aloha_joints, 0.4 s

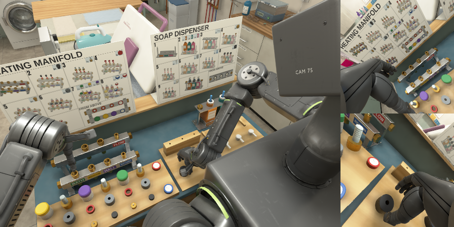R joints 85 10 -128 120 32 -82 130, 380 0 55, 0 -1 -100, 100 0 0, 55, tips 12 6 104, 17 73 106, 3 73 105, -10 74 102, -23 75 91. L joints 137 96 -117 134 77 -79 40, 401 349 332, 0 0 -100, -100 0 0, 81, tips 13 10 103, 18 -89 104, 3 -90 105, -11 -90 102, -24 -88 86. Torso joints 832. Base. Camera -13 275 794, 64 -33 -69, -46 -89 1
[2.393, 1.682, -2.040, 2.347, 1.346, -1.378, 0.691, 1.00, 0.013, 0.010, 0.103, 0.018, -0.089, 0.104, 0.003, -0.090, 0.105, -0.011, -0.090, 0.102, -0.024, -0.088, 0.086, 1.490, 0.176, -2.235, 2.089, 0.552, -1.424, 2.262, 0.68, 0.012, 0.006, 0.104, 0.017, 0.073, 0.106, 0.003, 0.073, 0.105, -0.010, 0.074, 0.102, -0.023, 0.075, 0.091, 0.832, 0.000, 0.000, 0.000]

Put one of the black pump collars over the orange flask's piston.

[2.394, 1.682, -2.039, 2.346, 1.349, -1.378, 0.690, 1.00, 0.013, 0.010, 0.103, 0.018, -0.089, 0.104, 0.003, -0.090, 0.105, -0.011, -0.090, 0.102, -0.024, -0.088, 0.086, 1.493, 0.136, -2.243, 2.069, 0.566, -1.413, 2.291, 0.69, 0.013, 0.005, 0.104, 0.017, 0.073, 0.106, 0.003, 0.073, 0.105, -0.010, 0.074, 0.102, -0.023, 0.075, 0.091, 0.831, 0.000, 0.000, 0.000]
